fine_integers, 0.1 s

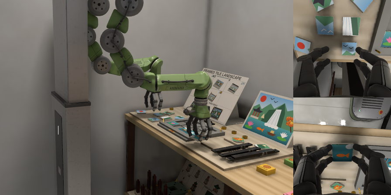R 389 -318 68, 0 0 -100, -9 100 0, 50, tips 19 -31 147, 18 35 146, -18 33 147, -18 -33 146. L 407 155 89, 0 1 -100, 1 -100 -1, 66, tips 19 41 147, 18 -41 146, -18 -40 146, -18 41 147. Base. Camera -511 -1508 581, 45 86 -22, 89 -46 3
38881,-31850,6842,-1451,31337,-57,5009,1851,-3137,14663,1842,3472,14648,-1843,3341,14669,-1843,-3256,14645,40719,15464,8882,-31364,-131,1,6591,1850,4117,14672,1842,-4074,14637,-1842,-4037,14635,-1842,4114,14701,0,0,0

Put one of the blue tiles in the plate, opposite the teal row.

39466,-28757,8815,-7167,30576,-8,3508,1848,-2271,14480,1842,2081,14379,-1842,1837,14388,-1842,-2042,14385,40262,13180,7873,-31416,-228,-111,6618,1850,4128,14671,1842,-4040,14635,-1842,-4018,14636,-1842,4142,14703,-17,5,3
